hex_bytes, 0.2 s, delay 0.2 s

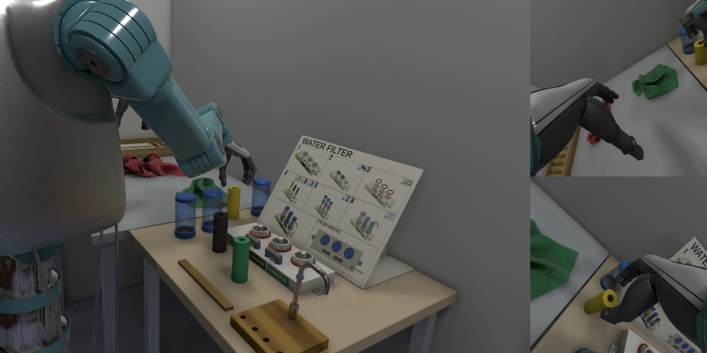R -65 362 1184, 0 100 0, 81 0 58, 60, tips 15 10 124, 21 85 125, 4 85 125. L -395 234 1243, 0 100 0, -55 0 -84, 96, tips 15 12 123, 21 -106 124, 4 -106 125. Base. Camera 480, 2 28 96, 100 -7 0

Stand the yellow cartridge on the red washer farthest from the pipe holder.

7FA7DB8F28008008007A77FF8428008007BD8008007BA801800800800800800800000800800800800800800800800800800800800
